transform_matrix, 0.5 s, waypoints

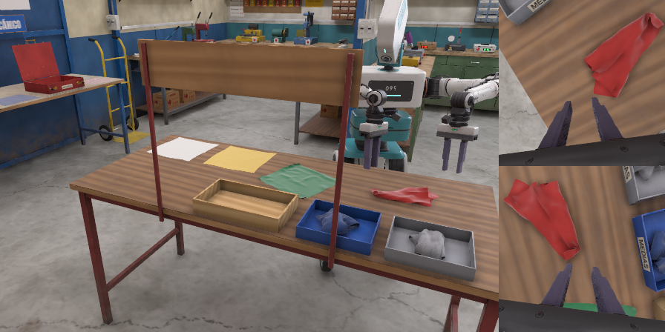R 537 -150 931, 15 0 -99, 70 -71 11, 40. L 559 150 932, 14 0 -99, -70 -71 -10, 40. Base. Camera 1974 -533 1523, -92 -6 -39, -6 100 0
right matrix: 0.702 0.697 0.149 0.537 0.705 -0.709 -0.002 -0.150 0.104 0.107 -0.989 0.931; gripper: 0.040
left matrix: 0.703 -0.698 0.140 0.559 -0.705 -0.709 0.003 0.150 0.097 -0.101 -0.990 0.932; gripper: 0.040
base: 0.000 0.000 0.000

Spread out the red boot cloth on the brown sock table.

right matrix: 0.867 0.488 0.105 0.535 0.492 -0.871 -0.016 -0.143 0.084 0.066 -0.994 0.917
left matrix: 0.478 -0.843 0.247 0.547 -0.872 -0.489 0.019 0.131 0.105 -0.225 -0.969 0.922
